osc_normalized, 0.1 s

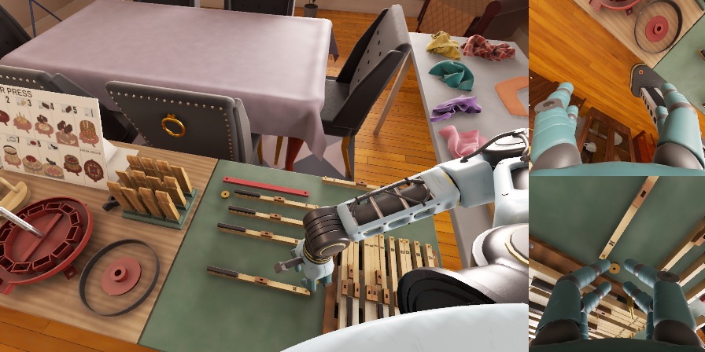R 259 -210 91, 0 0 -100, 100 -6 0, 17, tips 19 -16 131, 19 17 131, -19 17 131, -19 -16 131. L 339 408 371, 0 0 -100, 0 -100 0, 112, tips 19 66 131, 19 -66 131, -19 -66 131, -19 66 131. Base. Camera 120 -30 729, 56 -25 -79, -41 -91 0

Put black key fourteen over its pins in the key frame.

[0.054, 0.114, -0.009, -0.004, 0.000, -0.176, 0.69, 0.000, 0.000, 0.000, 0.000, 0.000, 0.000, 0.000, 0.000, 0.000, 0.000, 0.000, 0.000, 0.000, 0.000, 0.000, 0.000, 0.000, 0.000, -1.00, 0.000, 0.000, 0.000, 0.000, 0.000, 0.000, 0.000, 0.000, 0.000, 0.000, 0.000, 0.000, 0.000, 0.000, 0.000]
